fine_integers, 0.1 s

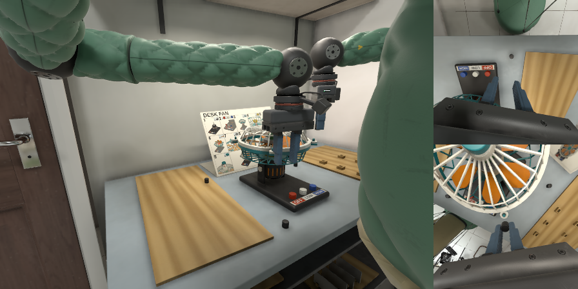R 593 -237 1019, 0 0 -100, 85 -53 0, 15. L 481 -41 968, 0 0 -100, 1 100 0, 32. Base. Camera 66 251 1139, 93 -26 -26, -28 -96 -3
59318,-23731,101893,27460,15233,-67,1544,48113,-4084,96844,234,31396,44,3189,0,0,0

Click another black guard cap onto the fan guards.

59822,-22872,101138,27317,15489,-4,0,45294,-2882,91006,1387,31370,30,3189,-6,-5,-5
